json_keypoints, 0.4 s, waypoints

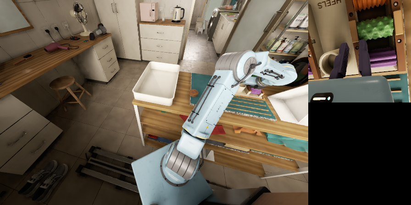R 228 -648 66, 47 -41 -78, -65 -76 0, 21. Base. Camera 11 151 493, 60 -28 -75, -43 -91 0
{"arm": {"points": [171.6, -599.1, 159.9, 241.4, -632.6, 66.0, 214.9, -663.5, 66.2]}, "base": [0.0, 0.0, 0.000]}

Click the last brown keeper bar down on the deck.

{"arm": {"points": [175.1, -601.5, 172.6, 245.0, -635.0, 78.8, 218.4, -665.9, 78.9]}}
